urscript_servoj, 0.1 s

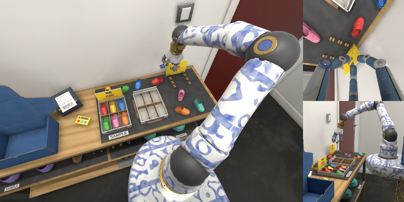R joints 66 44 67 104 -60 46 25, 577 -157 161, 36 -7 -93, 93 3 36, 21, tips 0 -19 147, 16 10 147, -16 9 146. Torso joints 540. Base. Head -17 56. Camera 8 130 733, 53 -16 -83, -29 -96 0
servoj([1.1466, 0.7655, 1.1735, 1.8201, -1.0394, 0.7999, 0.4427])
rq_move(217)
set_thumb([0.000, -0.019, 0.147])
set_index([0.016, 0.010, 0.147])
set_middle([-0.016, 0.009, 0.146])
set_torso([0.540])
set_base([0.000, 0.000, 0.0000])
set_head([-0.2988, 0.9779])

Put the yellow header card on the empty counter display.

servoj([1.0399, 0.9327, 1.1360, 1.4923, -0.9723, 1.0213, 0.2279])
rq_move(218)
set_middle([-0.016, 0.010, 0.147])
set_base([0.000, 0.000, -0.0001])
